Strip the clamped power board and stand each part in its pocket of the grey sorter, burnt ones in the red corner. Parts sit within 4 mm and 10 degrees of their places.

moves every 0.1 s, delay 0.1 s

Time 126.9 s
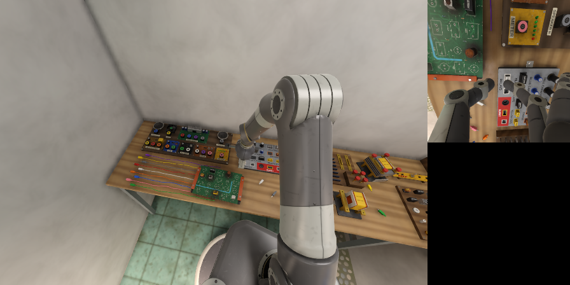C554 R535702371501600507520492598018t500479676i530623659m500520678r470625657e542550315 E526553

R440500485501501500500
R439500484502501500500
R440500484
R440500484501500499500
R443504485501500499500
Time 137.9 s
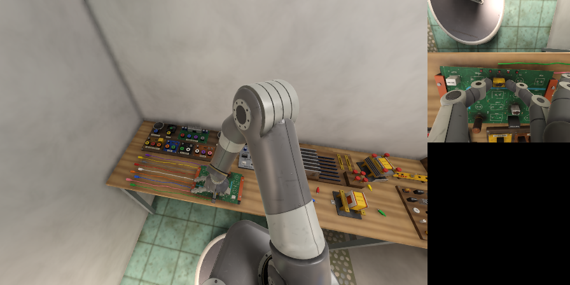C554 R502717331497600501403496522025t500475675i530623658m500523678r470625657e524552313 E526553

Rt500504500m500501500
Rt500504499i500501499m500493498r500499501
Rt500514495i500498502m500477491r500494505
Rt500523490i500494505m500462482r500493506
R500499500t500526488i500491507m500460479r500493506
R500495499t500527488i500491507m500460479r500492506
R500489499i500493505r500492506
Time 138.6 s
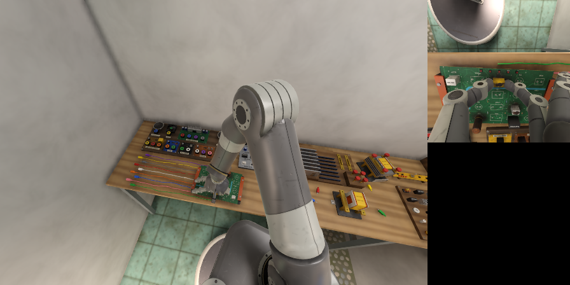C554 R502717331497600501403496522019t500478675i530617664m500520677r470619662e524552313 E526553

R500481500i500497502r500492506
R501476501r500492505
R504468502i500501499r500492505
R510463504r500492505
R527466512r500492505
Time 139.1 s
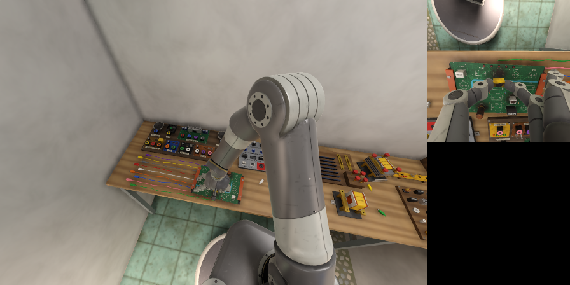C554 R503706331497600501403496522019t500478675i530606672m500521677r470607670e531544307 E526553

R542475521499499500500
R552487526
R556495528
R557499527500499500500
R557500527
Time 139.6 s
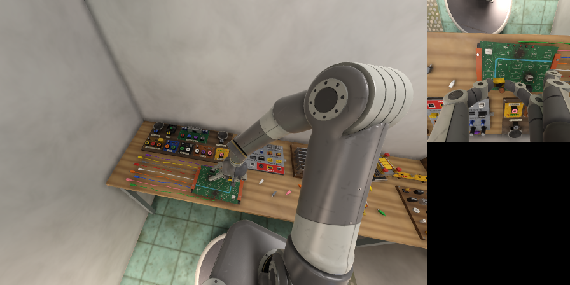C554 R525694342496600501402496521019t500478675i530603673m500521677r470599675e554539302 E526553

R557501527500499500500
R556501528
R556500528500499499500
R556500528
R557501527
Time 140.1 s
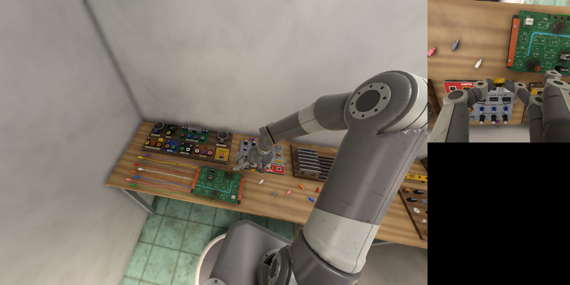C554 R555694358496600500402496519019t500478675i530603673m500521677r470599675e575544304 E526553

R556503527501499500500
R550511525
R542522520
R524533512500500499500
R507539504
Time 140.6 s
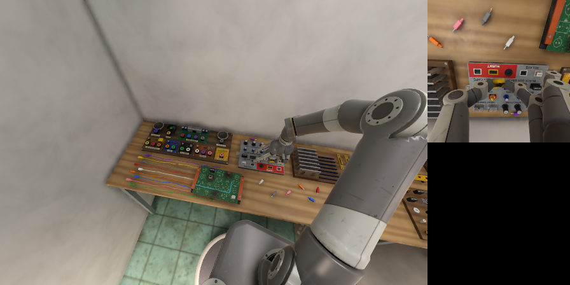C554 R584699372496600500402496517019t500478675i530603673m500521677r470599675e591556307 E526553

R499535500
R498526500
R500517499
R499511499
R499505500
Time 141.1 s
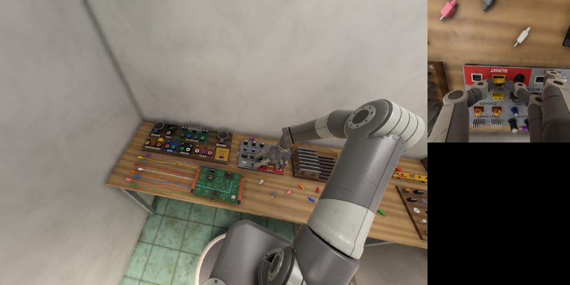C554 R586716373496600500402496517019t500478675i530603673m500521677r470599675e593567315 E526553

hold
hold
hold
R501501500501499500500
R501502500501499501500
R500504500
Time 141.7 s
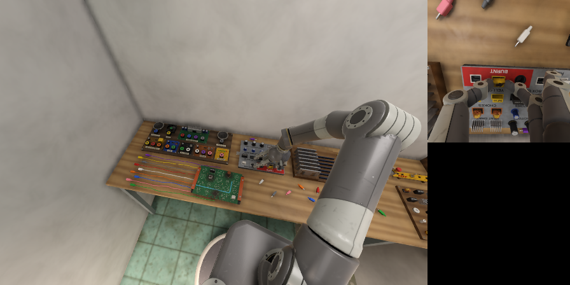C554 R586717373497600501401496517019t500478675i530603673m500521677r470599675e593568315 E526553

R500504500
R500503500
R500501500
hold
hold
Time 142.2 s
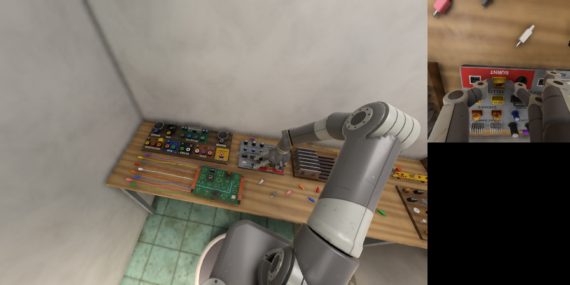C554 R586719373496600501401495516019t500478675i530603673m500521677r470599675e594569316 E526553

Rt500514495i500502499m500478492
Rt500500501i500501500m500499500
Rt500498500m500501500
R500500500t500497500m500502500
Rt500496499i500499500m500502499
Ri500500501r500502499
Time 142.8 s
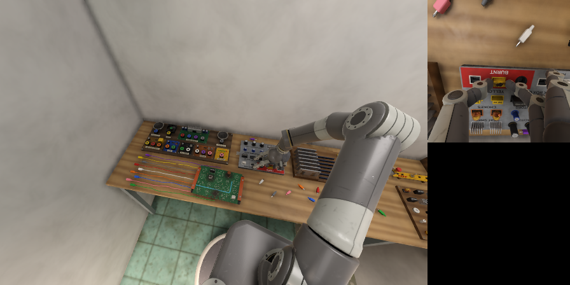C554 R586719373496600501401496516024t500477675i530603673m500524678r470599675e594569316 E526553

Rt500496500i500503498m500502499r500503498
Rt500498500m500501500
Ri500503498
hold
hold
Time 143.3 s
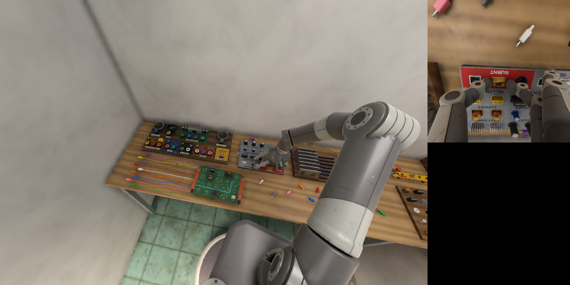C554 R586719373496600501401495516029t500473675i530602674m500526678r470602673e594569316 E526553

R500489500t500501500i500523483m500497499r500522484
R500477500t500509498i500520485m500484495r500518488
R500464500t500519493i500513490m500470487r500509494
R497457499t500499501i500509492m500502502r500509493
R482458496m500512505
R463466492500501500500t500490504
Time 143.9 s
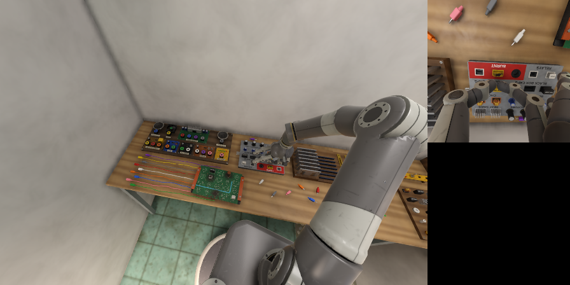C554 R585704373496600502401496516000t500484672i530620661m500506670r470618663e592559309 E526553

R448480489
R439493488499501500500
R435499487499502500500
R435500486499502500500
R435500486499502500500
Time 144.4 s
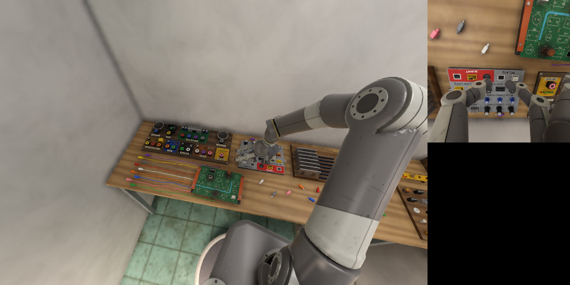C554 R557695367496600502402496519026t500474676i530625657m500524678r470625657e576548307 E526553

R437503486
R441513488500501500500
R449525489500501500500
R467532493500501501500
R486533497500501501500
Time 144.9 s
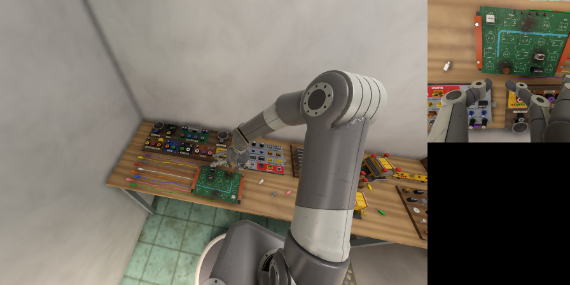C554 R525700359497600501402497522026t500474676i530625657m500524678r470625657e555548313 E526553

R498526499
R501518500
R500511500
R500506500
hold
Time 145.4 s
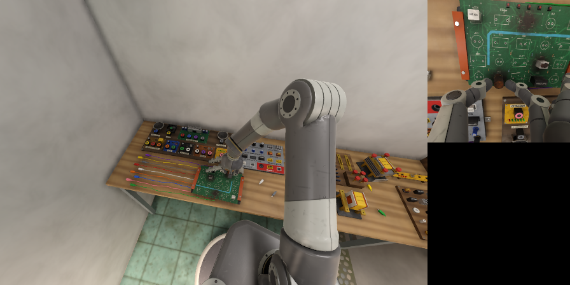C554 R521713358496600501403496523026t500474676i530625657m500524678r470625657e550557321 E526553

R501501500
hold
hold
Rt500504500m500496500
Rm500495500
Rt500504500m500495500
